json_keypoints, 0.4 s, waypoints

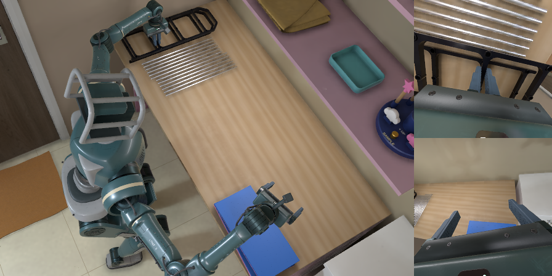R 513 -413 446, 74 36 -57, 44 -90 0, 110. L 384 643 64, 2 -8 -100, -98 -19 0, 10. Base. Camera 8 -785 1728, 23 44 -87, 94 -32 8
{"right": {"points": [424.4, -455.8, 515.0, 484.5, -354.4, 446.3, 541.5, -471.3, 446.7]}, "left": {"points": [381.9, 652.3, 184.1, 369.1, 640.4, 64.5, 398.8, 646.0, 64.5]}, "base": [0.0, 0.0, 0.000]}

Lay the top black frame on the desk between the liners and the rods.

{"right": {"points": [424.5, -456.0, 514.9, 484.6, -354.5, 446.1, 541.6, -471.4, 446.5]}, "left": {"points": [406.5, 506.0, 192.7, 400.9, 492.6, 73.1, 419.8, 499.1, 73.2]}}
